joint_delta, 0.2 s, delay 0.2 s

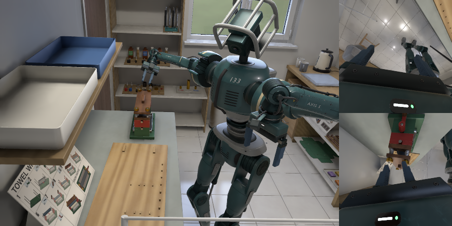R joints 120 125 -103 66 -58 102 60, 172 -643 222, 58 55 -61, -81 46 -35, 34. L joints 19 104 5 121 115 -103 32, 298 388 370, 0 0 -100, 0 -100 0, 110. Torso joints 485. Base. Camera 952 855 887, -48 -74 -47, -85 52 4

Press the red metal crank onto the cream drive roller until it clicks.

done
